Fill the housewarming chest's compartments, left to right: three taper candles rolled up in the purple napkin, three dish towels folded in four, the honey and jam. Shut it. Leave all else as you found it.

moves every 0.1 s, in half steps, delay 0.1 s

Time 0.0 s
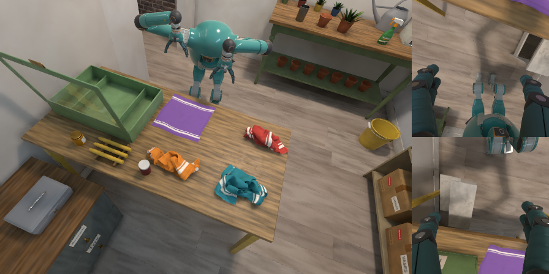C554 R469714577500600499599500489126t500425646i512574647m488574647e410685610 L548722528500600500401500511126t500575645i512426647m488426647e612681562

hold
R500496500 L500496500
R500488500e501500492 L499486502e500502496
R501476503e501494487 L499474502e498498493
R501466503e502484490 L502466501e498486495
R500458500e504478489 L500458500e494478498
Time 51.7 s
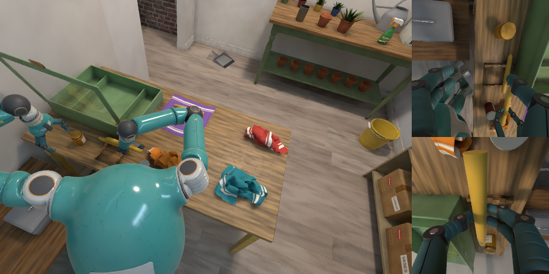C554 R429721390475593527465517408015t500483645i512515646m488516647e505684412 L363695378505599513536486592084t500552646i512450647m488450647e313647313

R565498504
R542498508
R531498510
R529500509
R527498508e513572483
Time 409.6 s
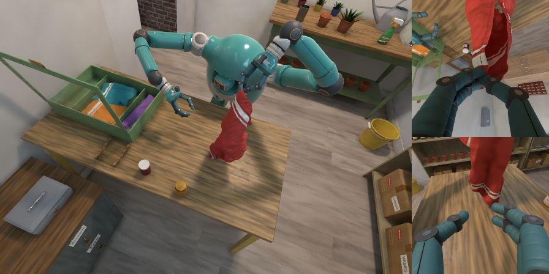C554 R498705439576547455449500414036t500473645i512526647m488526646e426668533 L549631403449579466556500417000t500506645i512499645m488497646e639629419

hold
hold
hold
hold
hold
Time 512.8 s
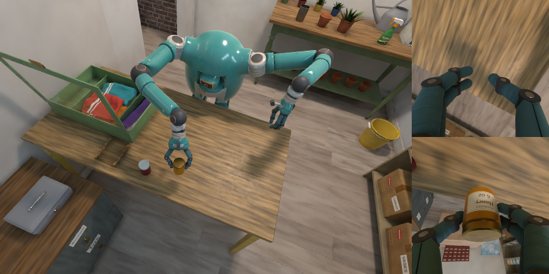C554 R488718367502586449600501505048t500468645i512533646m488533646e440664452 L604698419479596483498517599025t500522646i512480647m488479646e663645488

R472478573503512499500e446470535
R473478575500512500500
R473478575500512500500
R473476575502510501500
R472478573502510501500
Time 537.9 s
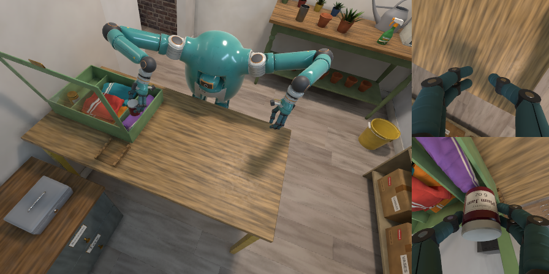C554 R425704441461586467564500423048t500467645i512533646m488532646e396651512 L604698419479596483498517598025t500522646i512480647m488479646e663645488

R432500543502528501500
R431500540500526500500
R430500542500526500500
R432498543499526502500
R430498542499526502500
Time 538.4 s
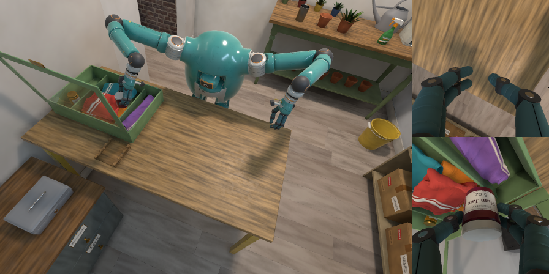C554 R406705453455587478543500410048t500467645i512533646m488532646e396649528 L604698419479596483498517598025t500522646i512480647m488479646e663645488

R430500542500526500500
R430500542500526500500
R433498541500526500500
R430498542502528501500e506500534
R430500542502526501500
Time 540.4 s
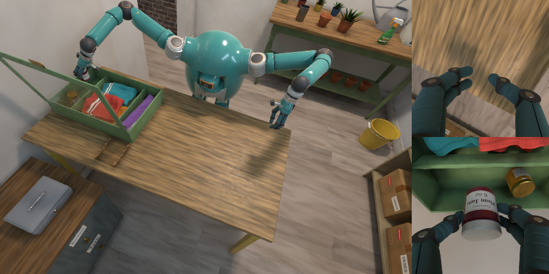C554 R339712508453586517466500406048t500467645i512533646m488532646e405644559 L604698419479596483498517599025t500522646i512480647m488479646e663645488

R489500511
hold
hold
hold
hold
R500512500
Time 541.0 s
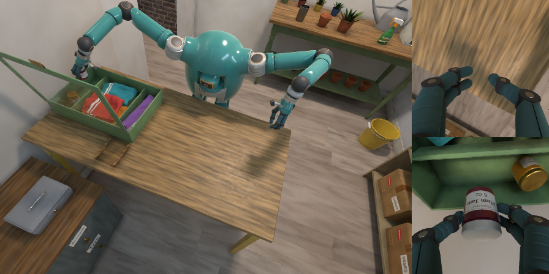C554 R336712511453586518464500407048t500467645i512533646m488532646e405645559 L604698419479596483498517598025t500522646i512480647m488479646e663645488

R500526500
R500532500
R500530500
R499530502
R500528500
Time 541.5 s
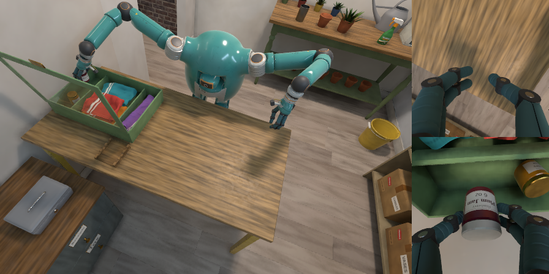C554 R336719511453586518464500407048t500467645i512533646m488532646e404645558 L604698419479596483498517598025t500522646i512480647m488479646e663645488

R500530500
R500530500
R500530500
R500530500
R500530500
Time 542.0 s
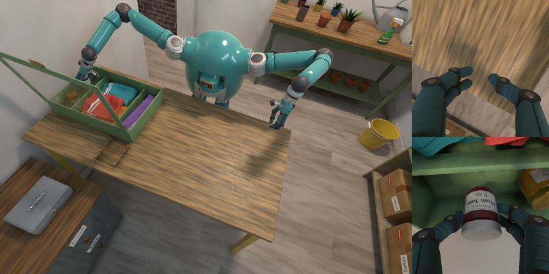C554 R335727511453586518464500407048t500467645i512533646m488532646e402646555 L604698419479596483498517598025t500522646i512480647m488479646e663645488

R500530500
R499530502
R500528500
R502516501
hold
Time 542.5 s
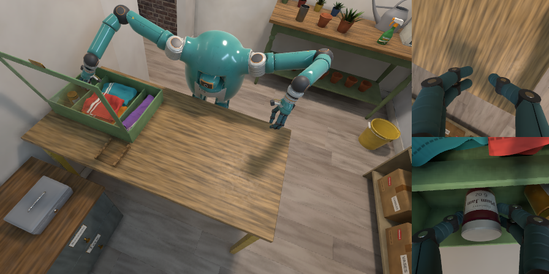C554 R335736511453586518464500407048t500467645i512533646m488532646e401647551 L604698419479596483498517598025t500522646i512480647m488479646e663645488

hold
hold
R501502498
R501506498
R500506500
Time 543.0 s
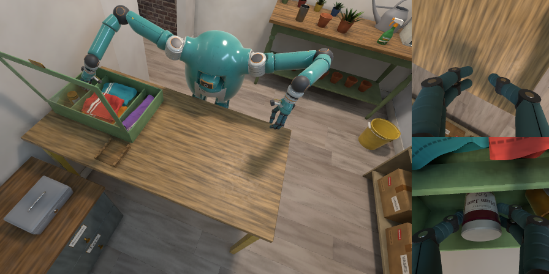C554 R335737511453586517464499407048t500467645i512533646m488532646e400647551 L604698419479596483498517598025t500522646i512480647m488479646e663645488

R500506500
R500506500
R500506500
R500506500
R500506500
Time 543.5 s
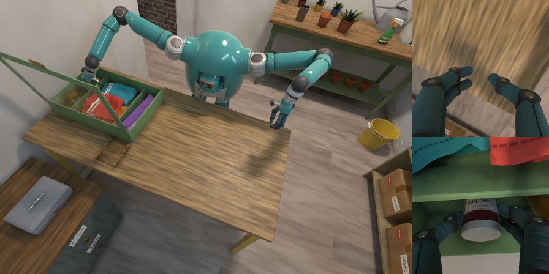C554 R335739511453586518464500407048t500467645i512533646m488532646e400647550 L604698419479596483498517598025t500522646i512480647m488479646e663645488

hold
hold
hold
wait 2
R502500501e500506504
hold
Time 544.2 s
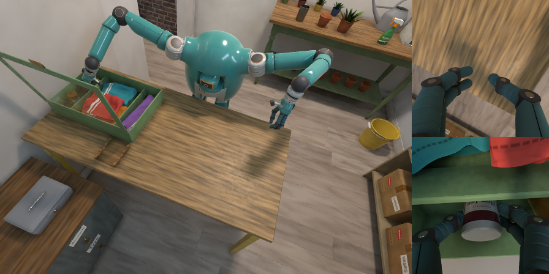C554 R335740511453586518464500407048t500467645i512533646m488532646e400648549 L604698419479596483498517598025t500522646i512480647m488479646e663645488

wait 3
Rt500513497i500490498m500490498
Rt500504500i500496500m500497500
Rt500499500i500501500m500501500
Rt500498500i500502500m500502500
R499502502t500497500i500503500m500503500
Rt500496500i500504500m500504500
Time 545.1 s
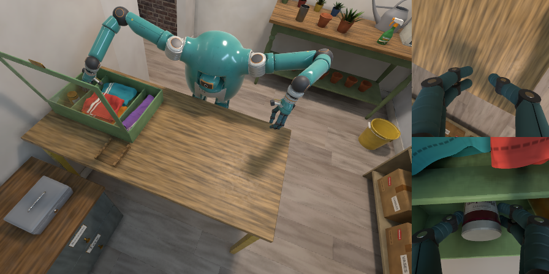C554 R335740511453586518464500407053t500465645i512535647m488534647e400648550 L604698419479596483498517598025t500522646i512480647m488479646e663646488

R500500500t500489500i500511500m500511500
Ri500509500
hold
hold
hold
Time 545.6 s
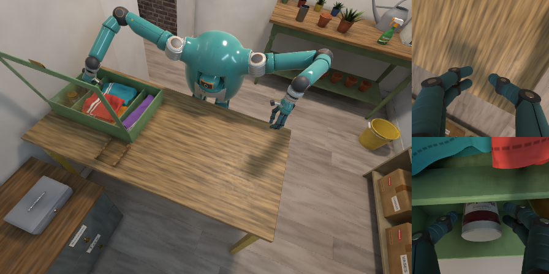C554 R335740511453586518464500407074t500454645i512545647m488545647e400648550 L604698419479596483498517598025t500522646i512480647m488479646e663646488

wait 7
R502482501
R504462500
R505454498
R506456496
R507458494
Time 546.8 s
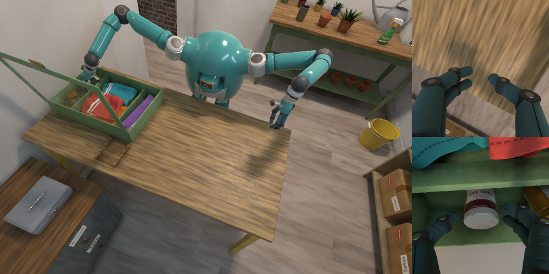C554 R336734511453586517464499407074t500454645i512545647m488545647e401647553 L604698419479596483498517598025t500522646i512480647m488479646e663646488

R509458493
R512458492
R512458490e504500512
R513460488e503502510
R514460486e503500508
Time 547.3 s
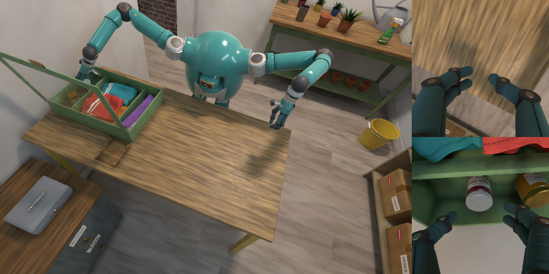C554 R339722509453586518464499407074t500454645i512545647m488545647e403645557 L604698419479596483498517598025t500522646i512480647m488479646e663645488

R516460487
R515462489
R508478495
hold
R500500500
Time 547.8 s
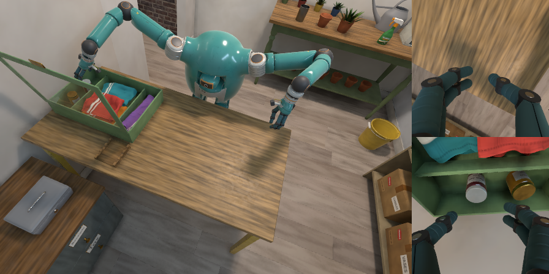C554 R342713506453586517464499407074t500454645i512545647m488545647e404645559 L604698419479596483498517598025t500522646i512480647m488479646e663645488

hold
R501496496
R515480478499496504500
R528462455497490507500
R536454445498488510500
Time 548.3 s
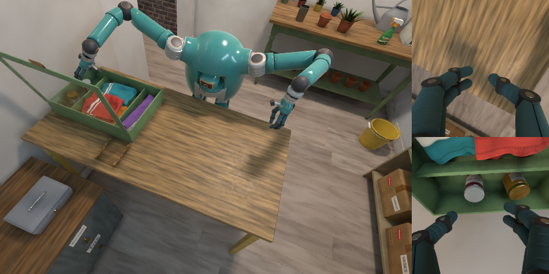C554 R344710503451586516466498406074t500454645i512545647m488545647e404645558 L604698419479596483498517598025t500522646i512480647m488479646e663645488

R536454445498488510500
R536454445496488511500
R536452445496488511500
R536452445496488509500
R536454445496488509500
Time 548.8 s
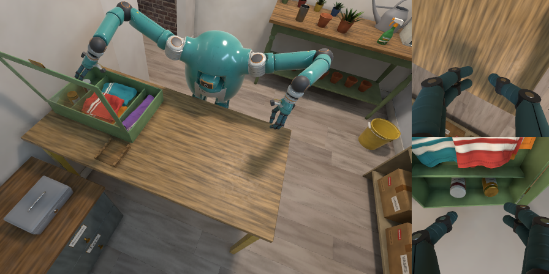C554 R354697488441580508478493403074t500454645i512545647m488545647e403644556 L604698419479596483498517598025t500522646i512480647m488479646e663645488

R536454445496488509500
R535454447496488509500
R533452448496488509500
R533450448496488509500
R531448448495490507500
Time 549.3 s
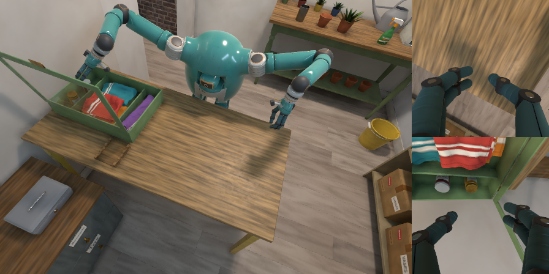C554 R363684473434575498490488401074t500454645i512545647m488545647e401645549 L604698419479596483498517598025t500522646i512480647m488479646e663645488

R528444451494492504500
R525442452492492503500
R524440454492492503500
R522440453492492503500
R523440451492492503500
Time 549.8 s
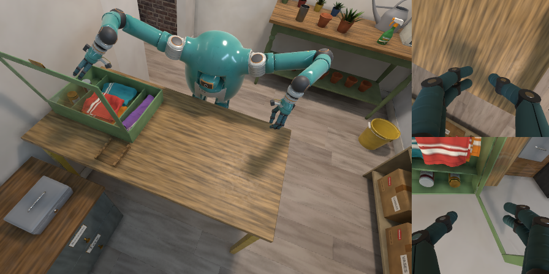C554 R370668460431572488498482402074t500454645i512545647m488545647e398646538 L604698419479596483498517598025t500522646i512480647m488479646e663645488

R525442452492492503500
R524442454492492503500
R524440454492492503500
R522440453492492503500e505492442
R517440451495494502500e508490441
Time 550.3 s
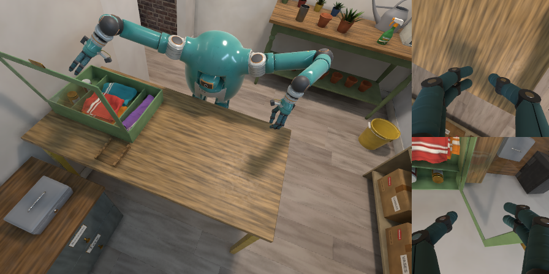C554 R376652447431569478506475403074t500454645i512545647m488545647e396647523 L604698419479596483498517598025t500522646i512480647m488479646e663645488

R510440452495496502500e512488436
R500442449500500500500e518484430
R494440448504504500500e529468430
R490436449504506500500e537458431
R484436451504506500500e544456431
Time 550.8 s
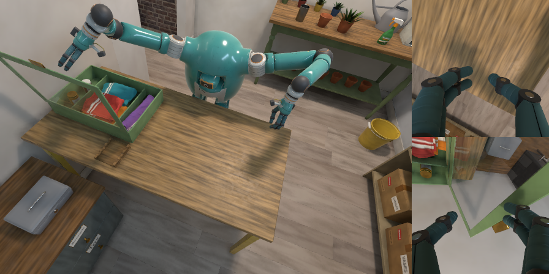C554 R376636433431569478506475403074t500454645i512545647m488545647e401642505 L604698419479596483498517598025t500522646i512480647m488479646e663645488

R483438450504506500500
R482444452504506500500
R490464470
hold
R497498501499500502500
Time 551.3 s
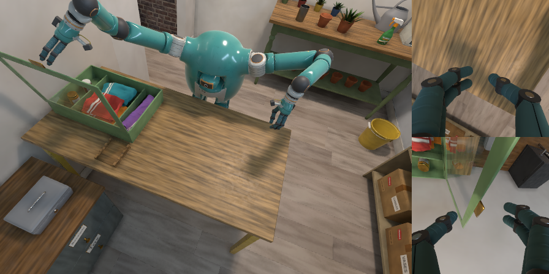C554 R373623423432571483501478402074t500454645i512545647m488545647e414631488 L604698419479596483498517599025t500522646i512480647m488479646e663645488

hold
hold
hold
hold
R486510503
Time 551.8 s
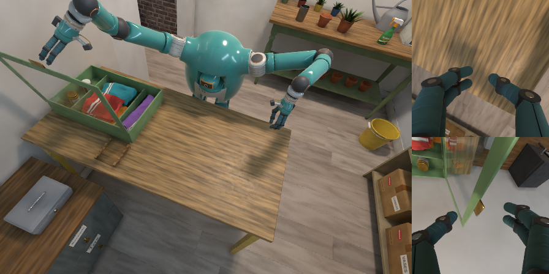C554 R373623423431570483501478402074t500454645i512545647m488545647e414631488 L604698419479596483498517598025t500522646i512480647m488479646e663645488

R473520504501502498500
R468524505
R471524504501502498500
R471522504
R471524504500502500500
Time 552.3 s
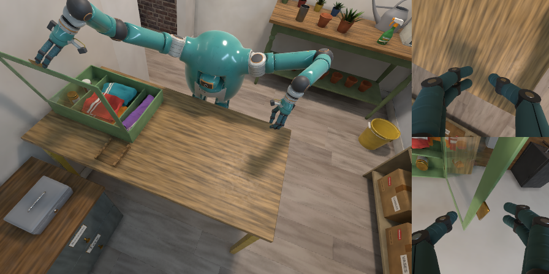C554 R366628424432571484500478402074t500454645i512545647m488545647e411634490 L604698419479596483498517598025t500522646i512480647m488479646e663645488

R472526500
R474526496
R474526494
R474526494
R474528494
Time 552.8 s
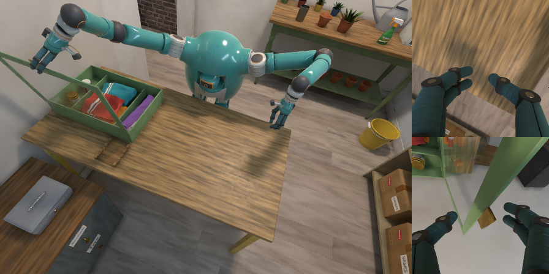C554 R359635424431571485499479402074t500454645i512545647m488545647e409637491 L604698419479596483498517598025t500522646i512480647m488479646e663645488

R474526494
R484516496
hold
hold
Rt500505500i500496500m500496500
Rt500512500i500488500m500488500
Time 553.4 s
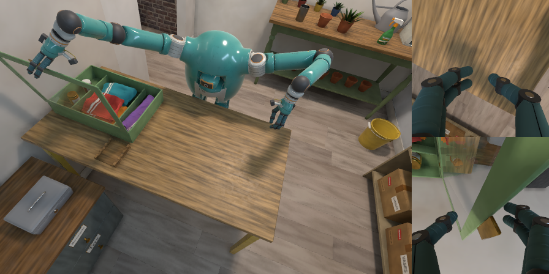C554 R355639423431571485499479402074t500454645i512545647m488545647e407639491 L604698419479596483498517598025t500522646i512480647m488479646e663645488

Rt500512500i500488500m500488500
Rt500512500i500488500m500488500
Rt500512500i500488500m500488500
Rt500512500i500488500m500488500
Rt500512500i500488500m500488500
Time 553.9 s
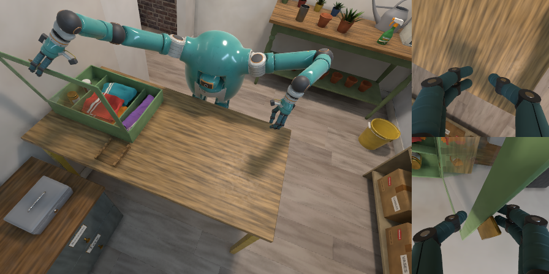C554 R355639423431571485499479402040t500472645i512528647m488528647e407639491 L604698419479596483498517598025t500522646i512480647m488479646e663645488

Rt500502499i500498499m500498499
Rt500507498i500495498m500494498
Rt500501500i500499500m500499500
Rt500506499i500495499m500495499
Rt500508498i500493499m500493499
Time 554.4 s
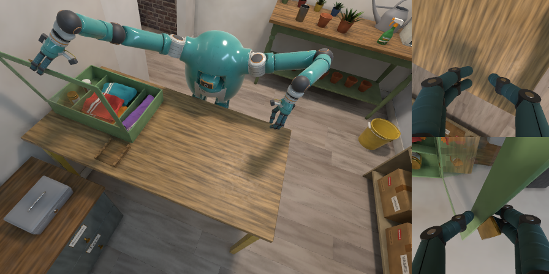C554 R355639423431571485499479402022t500481645i512520646m488520646e407639491 L604698419479596483498517598025t500522646i512480647m488479646e663645488

Rt500501501i500499501m500498501
Rt500500501i500500501m500500501
Rt500504499i500497499m500497499
Rt500498501i500500501m500501501
Rm500501501
Rt500495502i500502501m500502501
Rt500498501
Rt500499500
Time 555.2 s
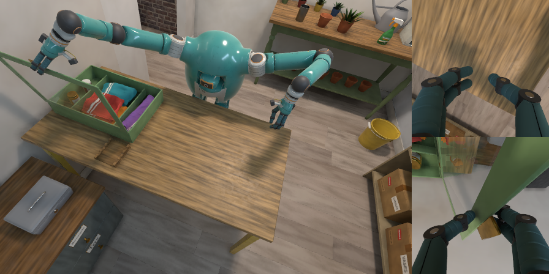C554 R355639423431571485499479402018t500482646i512517647m488517647e407639491 L604698419479596483498517598025t500522646i512480647m488479646e663645488

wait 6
R502500507496502499500
R505498515496502500500
R507496520495500502500
R507496520495500502500
R507498520493500502500
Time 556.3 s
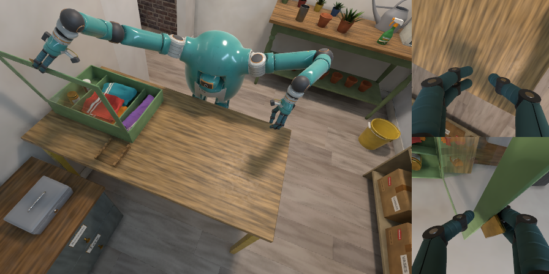C554 R356639426431570483499475403019t500482646i512517647m488517647e405640495 L604698419479596483498517598025t500522646i512480647m488479646e663645488

R508498518493500502500
R505498519495500502500
R505498519495500502500
R508498518495500502500
R508498518493500502500
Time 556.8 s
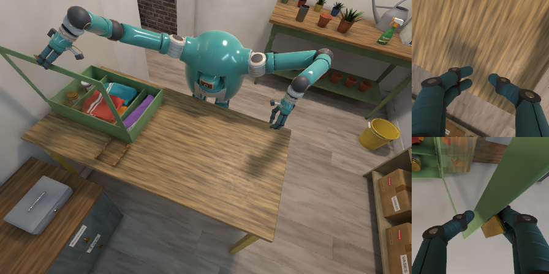C554 R358638431429567479499470405019t500482646i512517647m488517647e402642502 L604698419479596483498517598025t500522646i512480647m488479646e663645488

R505498519m500499499e493498529
R505500519496500500500
R507498520493500502500
R508500518493500502500m500499500
R508500518495500502500
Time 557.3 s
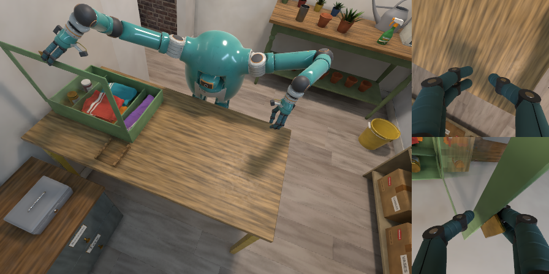C554 R360638436428565475500464407019t500482646i512517647m488517646e399642510 L604698419479596483498517598025t500522646i512480647m488479646e663645488

R506500517495500502500
R505500519495500502500
R505500519495500502500
R504500512
hold
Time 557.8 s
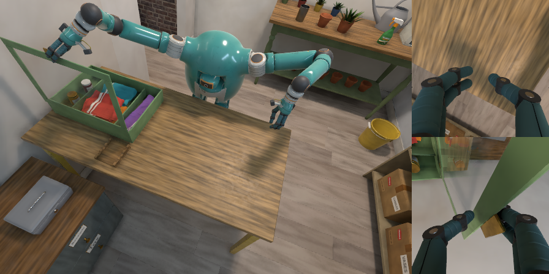C554 R361638440426562472501460408019t500482646i512517647m488517647e398643517 L604698419479596483498517598025t500522646i512480647m488479646e663645488

hold
hold
hold
R506502513496500500500
R511502528490500503500m500501500
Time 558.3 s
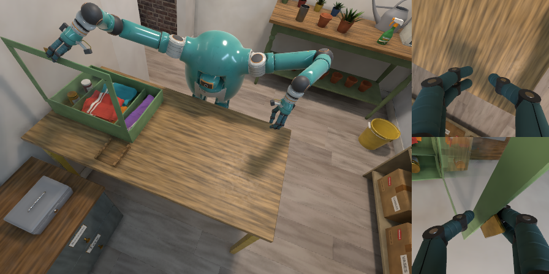C554 R362638441427562472501460408018t500482646i512517647m488517647e398643517 L604698419479596483498517598025t500522646i512480647m488479646e663645488

R512502537490500505500m500501500
R512502535490500505500m500500501
R511504532490500503500m500499500
R511506532490500503500
R511506532489500502500
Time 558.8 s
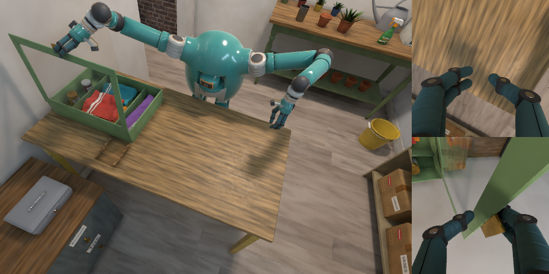C554 R365639449424556466503451413019t500482646i512517647m488517647e397645529 L604698419479596483498517598025t500522646i512480647m488479646e663645488

R512506535489500502500
R512506535490500503500
R511508532490500505500
R511508532490500505500
R511508532490500503500e507514543
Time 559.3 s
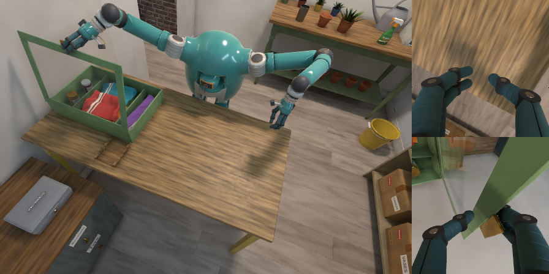C554 R368640458422549461505443418019t500482646i512517647m488517647e398647542 L604698419479596483498517598025t500522646i512480647m488479646e663645488

R511510532490500503500e508516541
R511510532490500503500
R511510532490500503500
R511512528490500503500
R506508517
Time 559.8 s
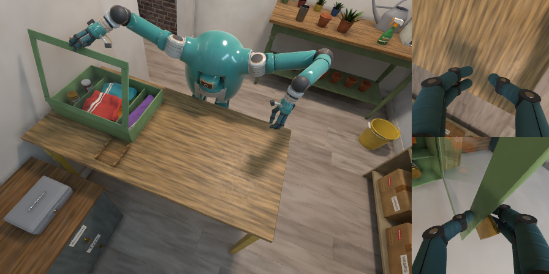C554 R371643467421543457507436424019t500481646i512517647m488517647e401651554 L604698419479596483498517598025t500522646i512480647m488479646e663645488

R502502505497500501500t500501500
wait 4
R498500499
hold
R498500499
Rt500502499
hold
